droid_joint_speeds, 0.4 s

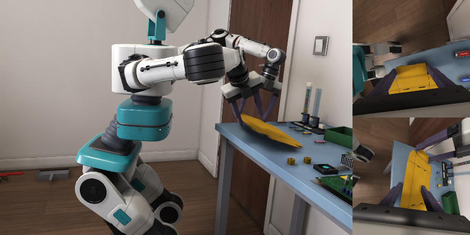R joints 106 50 -95 127 -93 58 -26, 432 -59 77, 34 46 -82, 86 19 47, 68. L joints 117 21 -122 75 135 -87 144, 470 126 44, -29 -6 -96, 93 20 -29, 105. Torso joints 202. Base. Camera 259 -1160 328, -8 97 -24, 99 10 5

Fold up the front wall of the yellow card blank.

[-0.08, -0.02, -0.04, -0.04, -0.09, -0.05, -0.02, 0.47, 0.00, 0.00, 0.00, 0.00, 0.00, 0.00, 0.00, 0.20, 0.000, 0.000, 0.000, 0.000]
